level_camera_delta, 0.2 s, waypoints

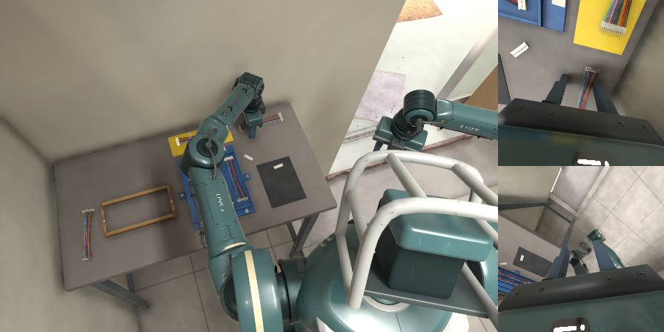R 371 847 477, 0 100 0, 91 0 -41, 46. L 7 1000 663, -1 100 0, -30 0 95, 49. Base. Camera 1812, 1 89 46, 100 -1 0

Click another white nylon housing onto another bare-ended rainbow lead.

R500500500500500500500 L500502498499501500465 B500500500
